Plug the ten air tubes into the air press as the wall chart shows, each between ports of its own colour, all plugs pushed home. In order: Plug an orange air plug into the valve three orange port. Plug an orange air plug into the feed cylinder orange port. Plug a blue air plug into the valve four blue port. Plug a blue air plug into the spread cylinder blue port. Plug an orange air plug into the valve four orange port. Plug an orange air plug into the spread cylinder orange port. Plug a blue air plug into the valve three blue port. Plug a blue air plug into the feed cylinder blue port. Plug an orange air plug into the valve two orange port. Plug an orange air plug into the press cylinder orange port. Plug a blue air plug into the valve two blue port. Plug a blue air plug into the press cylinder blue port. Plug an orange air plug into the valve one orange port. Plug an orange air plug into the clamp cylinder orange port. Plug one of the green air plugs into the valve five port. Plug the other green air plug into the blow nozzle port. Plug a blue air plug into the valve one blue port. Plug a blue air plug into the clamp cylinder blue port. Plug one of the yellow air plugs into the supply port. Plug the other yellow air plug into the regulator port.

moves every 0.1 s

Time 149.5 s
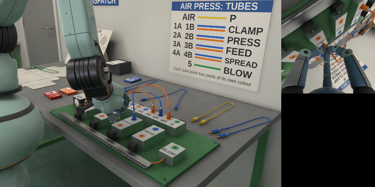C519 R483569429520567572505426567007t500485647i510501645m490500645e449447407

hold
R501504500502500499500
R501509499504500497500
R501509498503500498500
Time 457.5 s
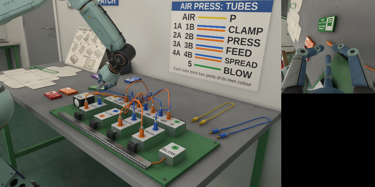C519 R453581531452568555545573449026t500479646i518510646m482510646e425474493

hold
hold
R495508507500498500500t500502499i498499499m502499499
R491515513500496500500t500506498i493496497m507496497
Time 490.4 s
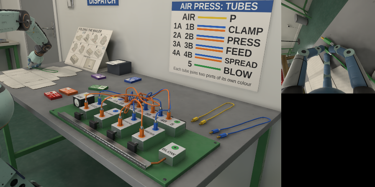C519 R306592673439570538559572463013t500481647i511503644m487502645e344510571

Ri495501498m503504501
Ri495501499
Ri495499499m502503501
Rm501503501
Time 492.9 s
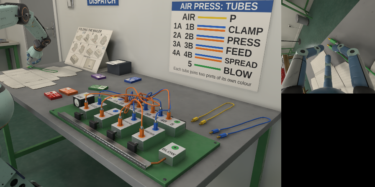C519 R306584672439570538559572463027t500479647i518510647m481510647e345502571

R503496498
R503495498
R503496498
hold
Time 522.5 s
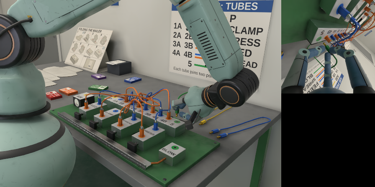C519 R533572435461555574458418539011t500483647i509507645m489504645e506468398

R503509499502500498500
R502508499
R501506499
R500505500
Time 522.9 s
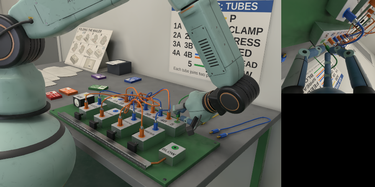C519 R533575434462554575457418538011t500483647i509507645m489504645e507471397

R500505500
R500504500
R500504500499500499500
R500502501494500496500
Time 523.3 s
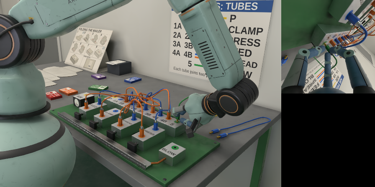C519 R533577434462556574456419539011t500483647i509507645m489505646e508472397

R499500501489500494500
R499500501486500493500
R500501500487499493500
R500504500492500496500
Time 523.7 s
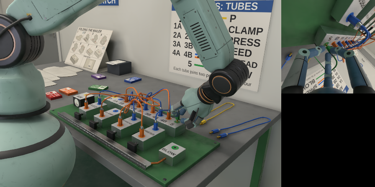C519 R533577434468572562449432552013t500483647i509509646m489506646e503463402

R500507499496500499500i490495495m512497494
R501506500
hold
hold
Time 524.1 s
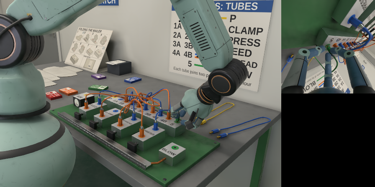C519 R534579434468573561448433553013t500483647i509510646m489507646e503463402

hold
R500503500
hold
R500501500500500500500i495497498m506498497
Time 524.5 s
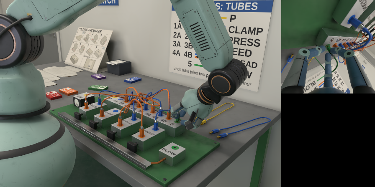C519 R533579434469573561448433553013t500483647i509510646m489507646e503463402

R500499500i500499500m501500500
Rt500497500i502501500m498501500
R500499500t500496500i503503500m497503500
R500497502499500499500t500498500
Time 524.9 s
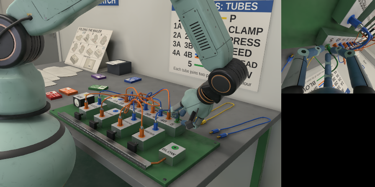C519 R533578434469573561448433554017t500480647i511511646m487508646e503463402

R499494503496500498500m498502500
R497492504494500497500
R496492504494500497500
R498494503495500497500i503500500m498501500
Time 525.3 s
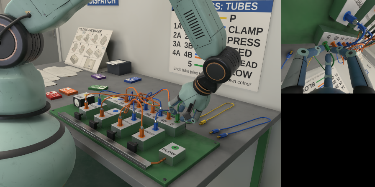C519 R533575436472579555446440559020t500480647i512512646m485509646e499457405

Ri504499500
Rm498501500
Ri503499501
Ri502499501
hold
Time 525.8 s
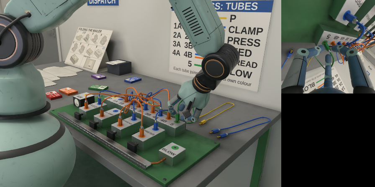C519 R533575436473580554445441559023t500480647i517510647m484510646e498456406

hold
R499500501
hold
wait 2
Rt500504500i488493496m512493496
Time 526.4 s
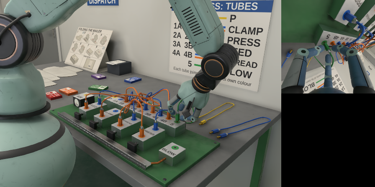C519 R532575436473580554445441559023t500480647i517510647m483510646e497456406

Ri485491492m514491492
Ri486491492m514491492
Ri486492491m514492491
R500501500i485494490m515494490
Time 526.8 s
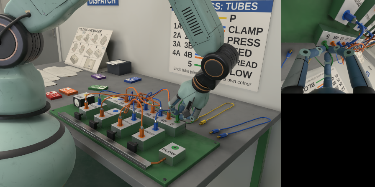C519 R532575436473580554445441559007t500484647i509503643m491503642e497456406

Rm515496490
Ri485496491m514497491
hold
hold
R500503501
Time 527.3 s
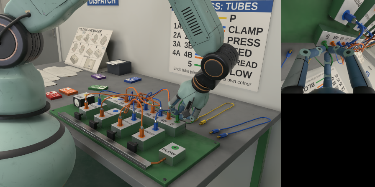C519 R532575436473580554445441559007t500484647i509502642m492502641e497456406

R499505503
R499509502
R500511501
R500512500
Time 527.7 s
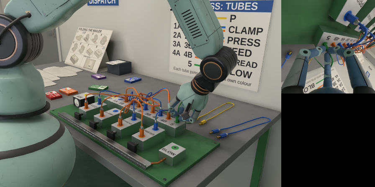C519 R532577436473580554445441559007t500484647i508504642m491503641e498457406

R500511500
R501510502
R501510504
R498509503
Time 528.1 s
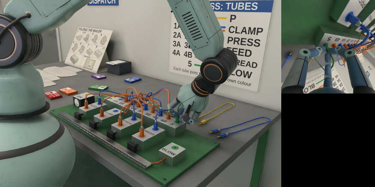C519 R532577436473580554445441559009t500484647i508506641m490505641e499458406

R496510501
R498510500
R501509500
R501509500
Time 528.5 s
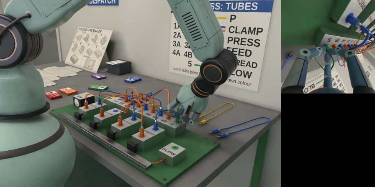C519 R532578436473579554445441559010t500484647i507508641m489505642e499458406

R501509501
hold
hold
R500504502t500495500i508501504m494505504
R500499501i515504507m490507506
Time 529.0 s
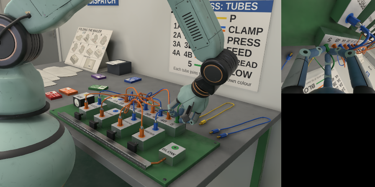C519 R532578436473580554445441559011t500483647i507508642m489505642e499458406

R500499501i517504507m489508506
R500499500t500498500i512503504
R501497499i502500500m499501500
R501496497i497499499m502499499
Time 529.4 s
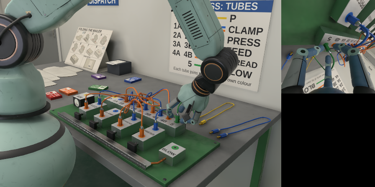C519 R532577436473580554445441559031t500479647i523511648m479513648e498457406

R503491494m503498499
R504485492
R506478489
R506471488500499500500
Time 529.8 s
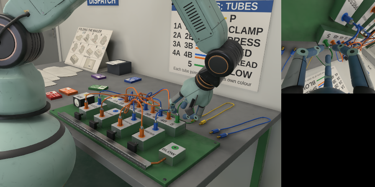C519 R534570432473580554445441560027t500479647i519510647m481511647e496453404

R505468491502493497500
R503468496505488493500
R498474506506486491500
R494480516506485491500
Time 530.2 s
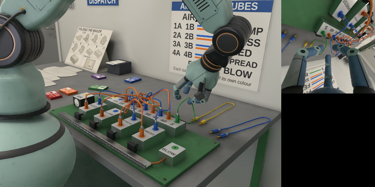C519 R535557431472579554432444547027t500479647i519510647m482511647e490447403

R492486522506485491500
R492491524506485491500
R491495524506485491500
R491497524507485491500
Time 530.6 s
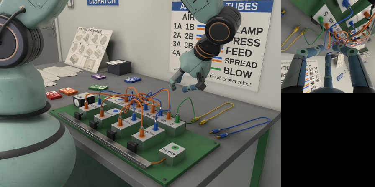C519 R531552441471579554416452524027t500479647i519510647m482511647e486444408

R491498523507486491500
R492498522506486491500
R492498522506486491500
R492499522507486491500
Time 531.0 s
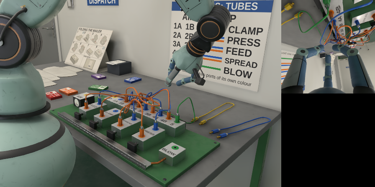C519 R527551451470578555407463500027t500479647i519510647m482511647e484442413

R492499522507486491500
R492500521507486491500
R492500521507486491500
R493500521507486491500
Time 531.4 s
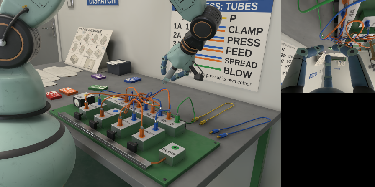C519 R524551461468576556405478476027t500479647i519510647m482511647e483442417

R493500521507486490500
R493500520507487490500
R492500520507487490500
R492500520507486490500
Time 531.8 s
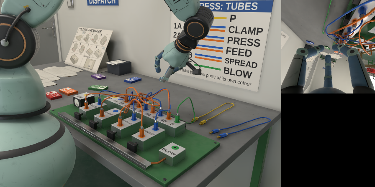C519 R521551471468576557411496455027t500479647i519510647m482511647e481442421

R493500520507486491500
R493500521507486491500
R493500521507486490500
R492500520507487490500
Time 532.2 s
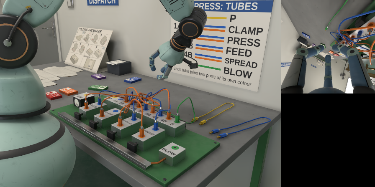C519 R517551480466575557424514437027t500479647i519510647m482511647e480443425

R492501520507487490500
R493501520507486490500
R493502521508486491500
R492502521508487491500
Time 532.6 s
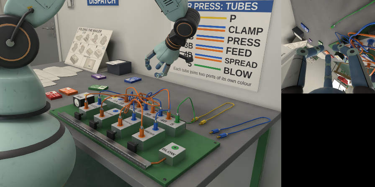C519 R514551489465574558442532425027t500479647i519510647m482511647e479444429

R492503521507487490500
R492504521507486490500
R493506521508487490500
R493507520508487490500
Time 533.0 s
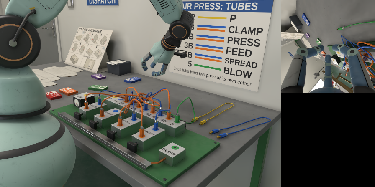C519 R510553499464573559465547419027t500479647i519510647m482511647e479446434

R492509520508487490500
R493509519507488491500
R496506511505492494500
hold
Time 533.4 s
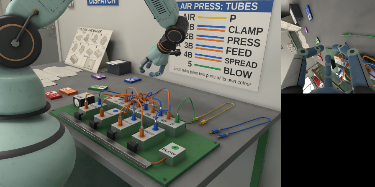C519 R508557506463572559486558420027t500479647i519510647m482511647e479449438

R500500500
hold
R500498500
R500489500500498499500
